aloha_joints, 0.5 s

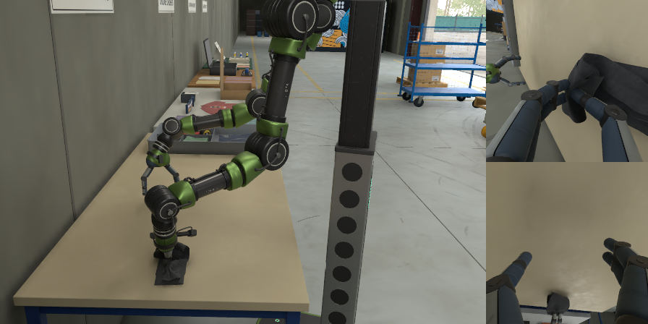R joints -24 26 54 31 -49 151, 581 81 912, -16 17 -97, -72 -69 0, 110, tips 0 -64 145, 12 63 147, -12 63 147. L joints 51 4 77 13 -88 -121, 382 401 895, 30 -76 -58, -21 54 -81, 0, tips 0 13 144, 12 -4 148, -12 -4 147. Torso joints 803. Base. Camera -188 1463 1556, 29 -90 -32, -95 -31 2
[0.897, 0.071, 1.343, 0.219, -1.539, -2.112, 0.00, 0.000, 0.013, 0.144, 0.012, -0.004, 0.148, -0.012, -0.004, 0.147, -0.417, 0.455, 0.947, 0.541, -0.848, 2.635, 0.87, 0.000, -0.064, 0.145, 0.012, 0.063, 0.147, -0.012, 0.063, 0.147, 0.803, 0.000, 0.000, 0.000]

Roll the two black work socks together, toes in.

[0.996, 0.135, 1.182, 0.286, -1.507, -2.175, 0.00, 0.000, -0.014, 0.129, 0.012, 0.022, 0.133, -0.012, 0.017, 0.134, -0.416, 0.455, 0.946, 0.541, -0.848, 2.635, 0.87, 0.000, -0.064, 0.145, 0.012, 0.063, 0.147, -0.012, 0.063, 0.147, 0.803, 0.000, 0.000, 0.000]
